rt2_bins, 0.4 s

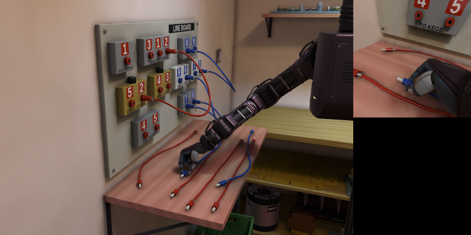R 502 -78 12, 13 48 -87, 97 -25 1, 3, tips 14 28 104, 13 50 106, 5 38 53, -8 35 47, -18 35 43. Base. Camera 298 962 547, 21 -93 -30, -98 -22 0

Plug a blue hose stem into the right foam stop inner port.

0 126 127 130 130 129 128 255 128 128 128 128 128 128 128 128 128 128 128 128 128 128 128 128 128 128
